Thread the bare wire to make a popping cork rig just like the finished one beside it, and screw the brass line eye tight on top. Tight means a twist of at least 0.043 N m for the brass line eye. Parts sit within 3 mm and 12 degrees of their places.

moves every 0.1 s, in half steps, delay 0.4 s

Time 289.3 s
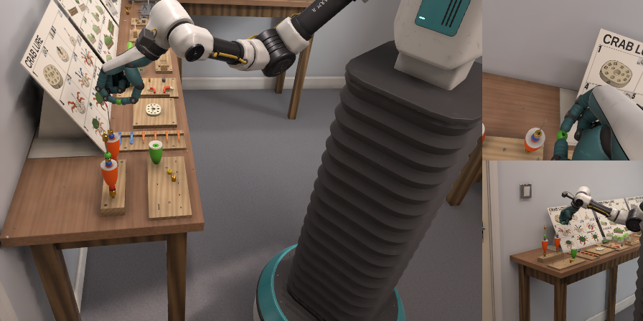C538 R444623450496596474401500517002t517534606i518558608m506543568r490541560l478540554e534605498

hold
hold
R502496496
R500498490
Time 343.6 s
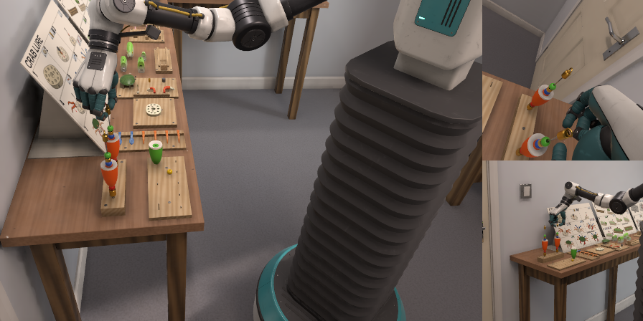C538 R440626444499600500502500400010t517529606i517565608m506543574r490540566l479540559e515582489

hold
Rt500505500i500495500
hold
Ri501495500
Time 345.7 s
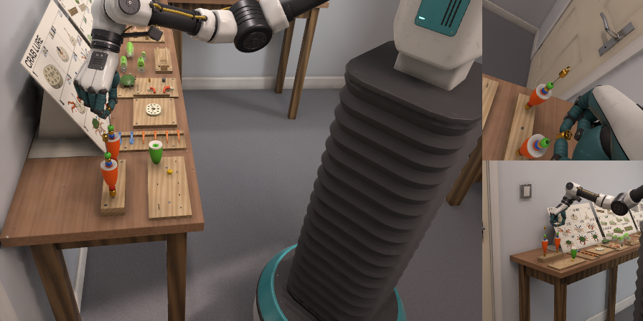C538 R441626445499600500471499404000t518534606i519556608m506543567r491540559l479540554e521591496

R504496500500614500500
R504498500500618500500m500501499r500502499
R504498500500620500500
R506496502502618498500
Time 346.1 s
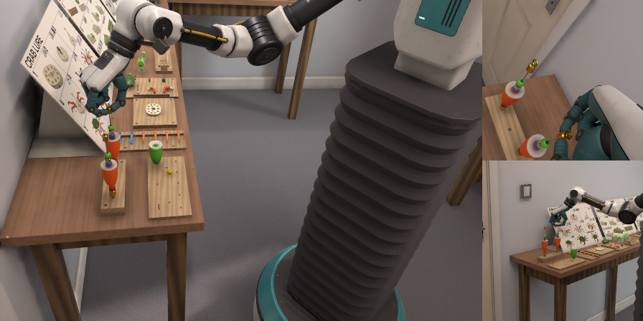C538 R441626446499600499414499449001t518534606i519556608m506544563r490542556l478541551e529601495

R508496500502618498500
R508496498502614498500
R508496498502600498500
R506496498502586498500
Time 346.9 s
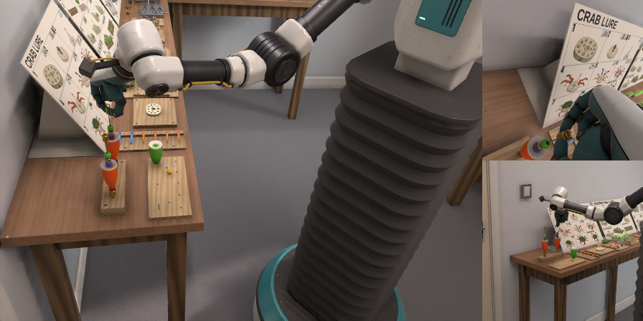C538 R442626446499600499442500581001t518534606i519556608m506545562r490543556l478542551e529589462

hold
R504496500500496500500t500504498i501495498
R504496500500490500500t500501500i500499500
R504496500500466500500t500498500i500501500
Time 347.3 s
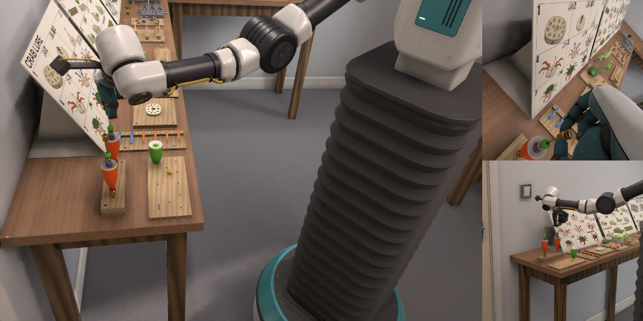C538 R442626446500600500458499591001t518534606i519556608m506545562r490543556l478542551e526582457

R502496502498442500500t500496500i500504499
R502496504500424500500t500494500i499508499m500500501r500499501l500500501
R502496502500410500500t500493501i499508499m500499505r500498504l500500503
R502496500500398500500t500498500i499505500m500498507l500499503
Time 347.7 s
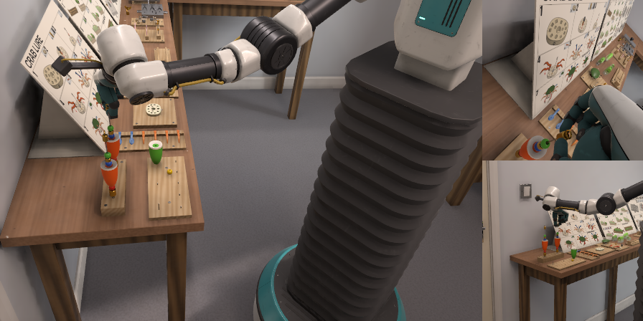C538 R442626446500600500450500586002t518534606i518557609m506545562r490543556l478542551e528586459

R502496498498394500500t500501500m500498508r500498506l501498505
R502496498498392502500m500500506r500500504l500499503
R502496496498392502500m500500504r500500503l500500503
R502494496500392500500m500501503r500500502l500500502
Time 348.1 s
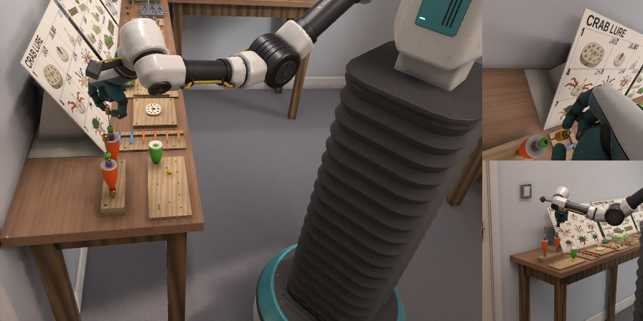C538 R442626446500600500410500544013t518527607i518565607m506544567r490541559l478541553e533599472

R502494498500392500500m500500502r500500502
R502496498498392500500r500500502l500500501
R502496498498394500500r500500502l500500501
R502494498496406500500
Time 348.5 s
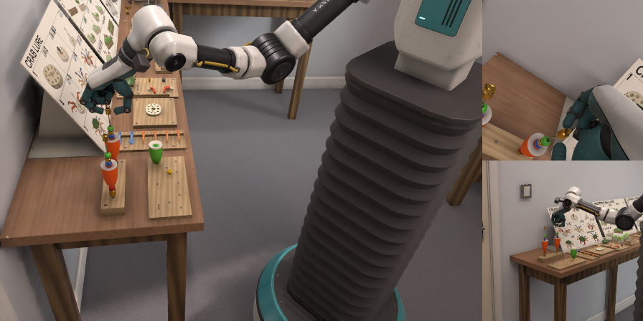C538 R442626445500600501407500464010t518529606i517565608m506543574r490541563l478540558e532602489

R502492498496440500500
Rl501499501
hold
hold
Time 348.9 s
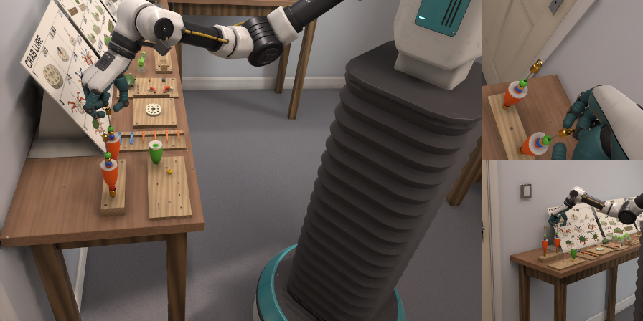C538 R442626445499600501444500417010t518529606i517565608m506543574r490541565l478540559e525595498

Rt500505500i501495500
hold
Ri501495500
Ri500495500
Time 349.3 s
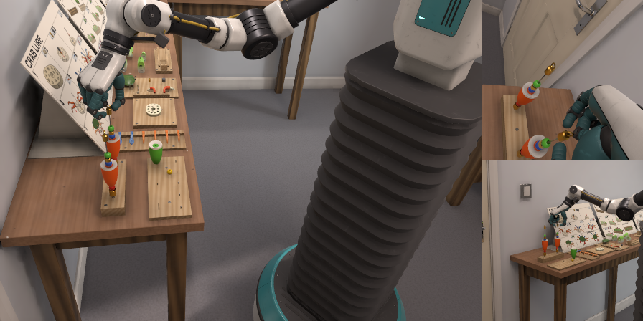C538 R441626445499600499454499411010t518529606i517565608m506543574r490541566l479539560e523593498

Rt500501500i500495500
Rt500501500i500495500
R504496500500506500500t500501498i500497498
R502498500502538500500t501508495i502492495m500500497r500500498l500500498
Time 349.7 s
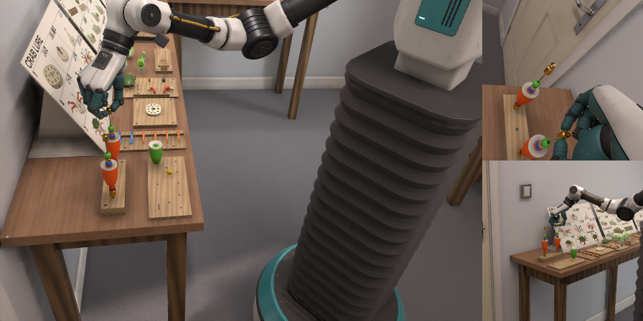C538 R441626445500600499453499412002t518534607i518559608m506543574r490541566l479539560e523593498

R502498500502566500500t502514492i503488492r500500497
R504496500500564500500t502516491i503486491m500500497l501500497
R504496500500546500500t502516491i503485490m500500497r500500497
R502496502500532500500t502518490i504483490m500500497r500500497l501501497
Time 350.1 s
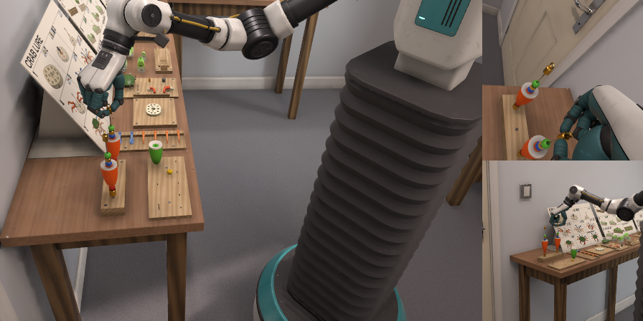C538 R441626445500600500441500420000t518534606i519556607m506543573r490541565l479539559e524595498

R502496502500528500500t501514493i502487493m500500497
R504496502500528500500t500509496i501491496m500500497r500500497l500500498
R504498500500528500500t500508496i501492495m500500497l500500498
R504498500502530500500m500500497r500501497l500500498
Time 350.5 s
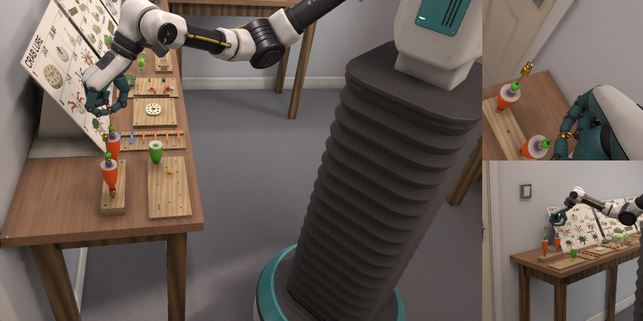C538 R441626445500600499419499442000t518535606i519556608m506543569r490541561l479540555e528599496

R504498500502530500500t501508496m500500497l500501498
R504498500502528500500t501509496i502491495r499501498
R504498500500528500500t501511494i502489493m500501498r499501498l500501499
R504498500500528500500t501509495i502490494l500501499
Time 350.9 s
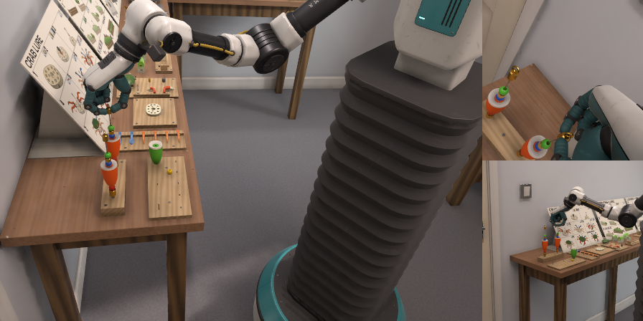C538 R441626445500600499410499457000t518535606i518556608m507543566r491541559l479540553e530601494

R504498500500530500500t501511494i502489493m500501499r500501499
R504498500500530500500t502513493i503487492r500501499l500501499
R504498500500528500500t502515492i503486491
R504496502502528500500t503516491i503484490
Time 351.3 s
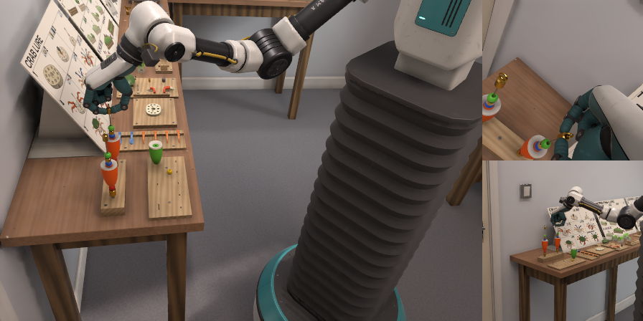C538 R441626445499600499403499475000t517535606i519556608m507544563r490542556l478541552e532603489

R504496502502528498500t503518489i504483488
R504498500500530498500
R504498498500530500500t503514493i502487492r500501500
R504496500500530500500t503511495i502489494
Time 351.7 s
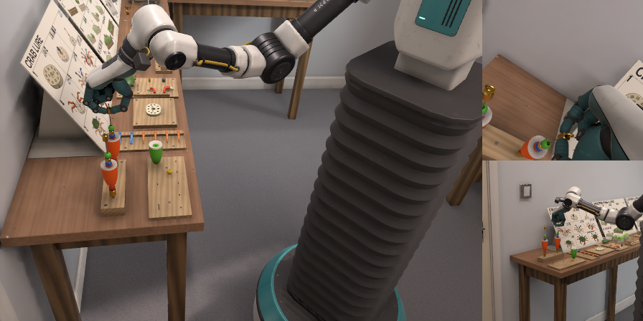C538 R441626446499600500400499497000t517535606i519556608m507545563r490543556l478542551e533603485

R504496500502528500500t503513493i502488492
R504496500500520500500t503515492i502486491
R504496500500514500500t503510495i501490494m500501499
R504496500500510500500t502508496i499492495
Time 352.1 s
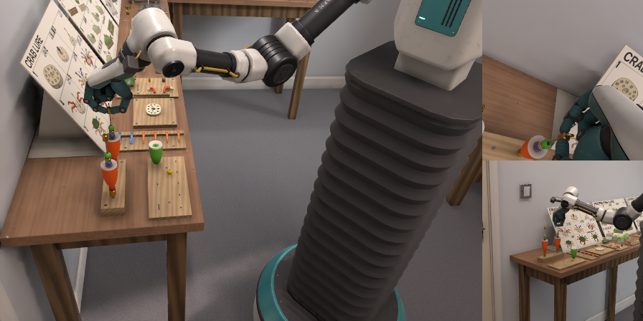C538 R442626446500600500401500515001t517535606i519556608m507545563r490543556l478542551e534602480

R504496500500510500500
R504496498500510500500t502508496m500500501
R504496500500512500500
R504496500500516500500t503509495i501491495
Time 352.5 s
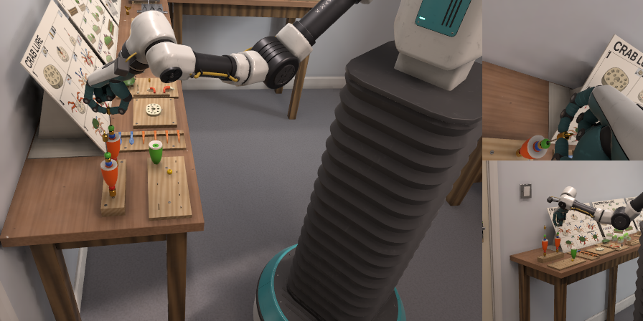C538 R442626446499600500404499527001t517535606i521556608m506546562r490543556l478542551e534602477

R504496502500522500500t503511494i501489494
R504496500500520498500t504513493i502488492
R504496500500516498500t504515492i502486491
R504496500500512500500t504516491i503485490
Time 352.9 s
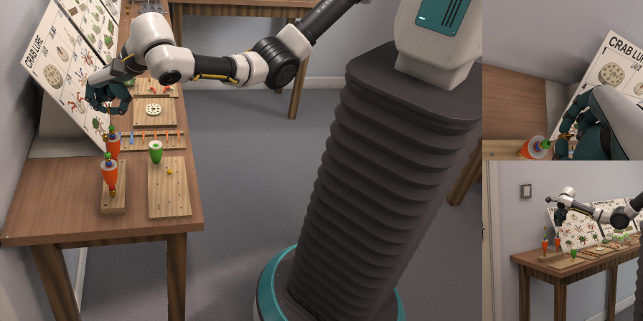C538 R442626446499600500406500534001t517535606i520556608m506546563r490543556l478542551e534601475

R504496500502510500500t505518489i504483489
R504496500502510500500t504518489
R504496500500510500500
R504496500500510500500
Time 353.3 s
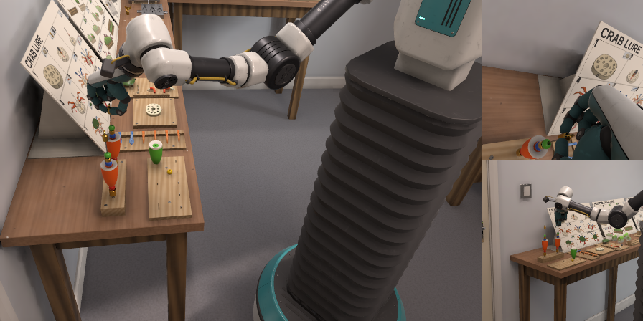C538 R442626446500600500411500545001t517535606i519556608m506546563r490543556l478542551e533599472

R504496500500498500500
hold
hold
hold
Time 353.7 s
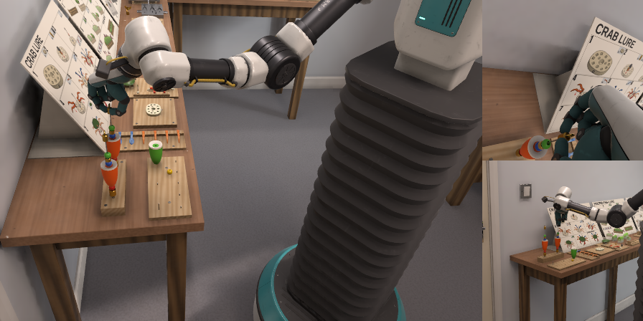C538 R442626446500600500414500550001t517535606i518556608m506546563r490543556l478542551e533598470

hold
Rt503513493i503488492
Rt501504498i501496498
Rt500499500i500501500
Rt500496501i500503500
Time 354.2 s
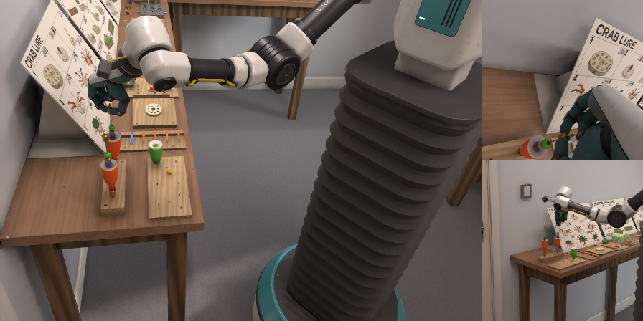C538 R442626446500600500412500548001t517535606i518556608m506546563r490543556l478542551e533599471

Rt500494502i499507500
R502496500t500488501i498514499m500499505r500499502l500499501
Rt500492500i499511499m500499506r500498506l501498505
Ri499506500m500500506r500498504l500498504
Rt500500499m500500506r500498506l501498506
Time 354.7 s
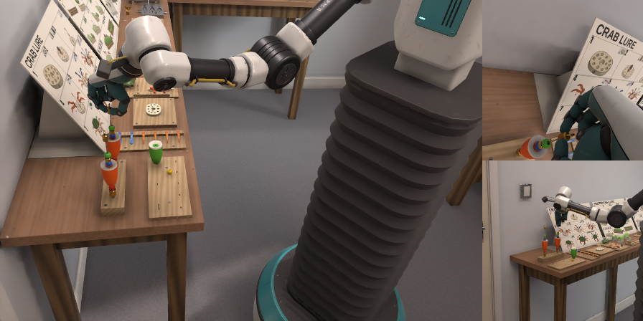C538 R442626446500600500412500548006t517531607i518560608m506546563r490543556l478542551e533599471

Rm500499505r500499505
R504492500m500499504r500499505l501500504
R504480500r500500502l500500502
R504464500r500500501
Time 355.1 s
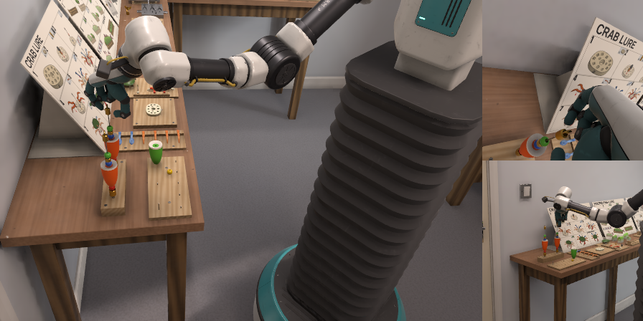C538 R442626446500600500412500548019t517524607i517570608m506545569r490541560l478540555e533599471

R504442500
R514432501
R542436506
R568450511
